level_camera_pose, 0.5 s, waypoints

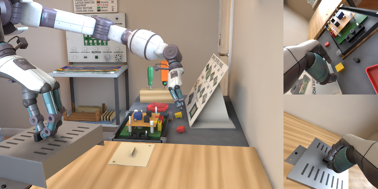R -223 245 671, 6 100 -2, 87 -7 -49, 4, tips 21 48 153, 34 71 154, 8 73 154. L 172 426 1437, 29 96 -5, 16 0 99, 24, tips 21 -27 153, 22 -89 154, 9 -54 93. Base. Camera 448, -1 25 97, 100 2 0
R444561418506600498587493451004t500500500i500500500m500500500 L543606609529596495516500599024t500500500i500500500m500500500 B500500500

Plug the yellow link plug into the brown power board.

R444561418506600498587493451000t504529488i497483493m499488495 L543616609529595495507503600024
